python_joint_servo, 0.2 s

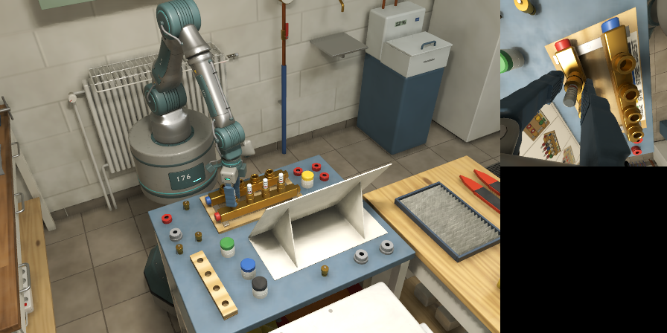R joints -10 25 124 0 31 -41, 460 79 952, 0 0 -100, -79 61 0, 34. Torso joints 226. Base. Camera 1512 -313 1973, -72 31 -63, 43 90 -5
arm.servo_j([-0.183, 0.438, 2.164, -0.004, 0.537, -0.724])
arm.gripper.move(0.034)
torso.move(0.226)
base.move(0.000, 0.000, 0.000)

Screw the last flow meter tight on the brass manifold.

arm.servo_j([-0.167, 0.429, 2.178, -0.004, 0.532, -1.253])
